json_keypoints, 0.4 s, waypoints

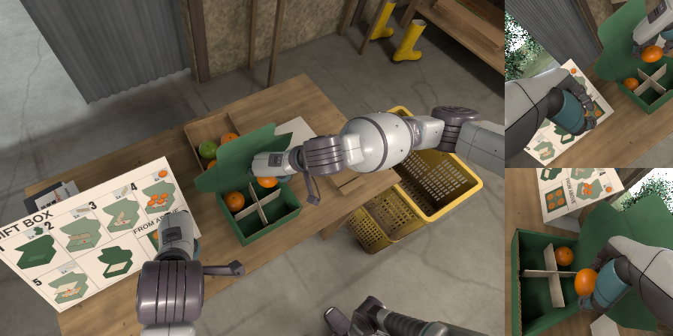R 601 -6 140, 15 -22 -96, 80 60 -1, 39, tips 21 17 153, 21 98 155, 9 55 78. L 555 295 241, 1 -1 -100, -93 36 -1, 14, tips 22 -41 153, 30 -75 154, 6 -75 155. Base. Camera 353 322 910, 34 -35 -87, -66 -75 5
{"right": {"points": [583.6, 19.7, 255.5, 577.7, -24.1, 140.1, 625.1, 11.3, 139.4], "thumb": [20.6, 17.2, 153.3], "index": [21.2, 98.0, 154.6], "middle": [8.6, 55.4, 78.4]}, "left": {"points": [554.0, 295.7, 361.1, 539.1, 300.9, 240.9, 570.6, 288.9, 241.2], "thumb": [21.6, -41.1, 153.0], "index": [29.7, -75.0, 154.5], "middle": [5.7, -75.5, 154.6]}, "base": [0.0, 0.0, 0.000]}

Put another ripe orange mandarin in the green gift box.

{"right": {"points": [590.5, 17.6, 234.4, 592.8, -22.6, 119.2, 627.6, 4.5, 118.9], "thumb": [20.7, 25.4, 152.5], "index": [22.6, 90.8, 154.3], "middle": [8.7, 54.6, 79.0]}, "left": {"points": [553.6, 295.7, 360.8, 538.5, 300.9, 240.6, 570.3, 288.8, 240.9], "thumb": [21.5, -41.1, 153.0], "index": [29.4, -75.0, 154.4], "middle": [5.7, -75.9, 155.3]}}
